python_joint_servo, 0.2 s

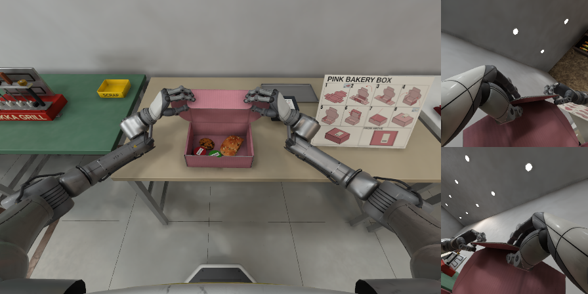R joints 32 36 -46 74 6 54 44, 679 -104 236, 38 90 -19, 1 20 98, 18, tips 16 34 134, 27 66 135, 8 70 135, -11 44 67. L joints 34 38 -49 73 10 55 42, 681 108 238, 38 -91 -19, 0 20 -98, 17, tips 16 -34 133, 24 -65 135, 5 -69 134, -11 -45 65. Torso joints 767. Base. Head 0 52. Camera 130 0 679, 61 0 -79, 0 -100 0
right.servo_j([0.559, 0.636, -0.797, 1.284, 0.109, 0.942, 0.761])
right.gripper.move(0.018)
right.move_thumb(0.016, 0.034, 0.134)
right.move_index(0.027, 0.066, 0.135)
right.move_middle(0.008, 0.070, 0.135)
right.move_ring(-0.011, 0.044, 0.067)
left.servo_j([0.590, 0.667, -0.857, 1.280, 0.180, 0.962, 0.725])
left.gripper.move(0.017)
left.move_thumb(0.016, -0.034, 0.133)
left.move_index(0.024, -0.065, 0.135)
left.move_middle(0.005, -0.069, 0.134)
left.move_ring(-0.011, -0.045, 0.065)
torso.move(0.767)
base.move(0.000, 0.000, 0.000)
head.move(0.000, 0.906)

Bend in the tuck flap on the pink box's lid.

right.servo_j([0.555, 0.638, -0.812, 1.281, 0.116, 0.926, 0.790])
right.gripper.move(0.025)
right.move_thumb(0.015, 0.028, 0.134)
right.move_index(0.026, 0.070, 0.135)
right.move_middle(0.006, 0.073, 0.134)
right.move_ring(-0.011, 0.044, 0.071)
left.servo_j([0.589, 0.668, -0.874, 1.272, 0.185, 0.948, 0.752])
left.gripper.move(0.026)
left.move_thumb(0.015, -0.028, 0.134)
left.move_index(0.025, -0.071, 0.136)
left.move_middle(0.008, -0.075, 0.134)
left.move_ring(-0.011, -0.044, 0.069)
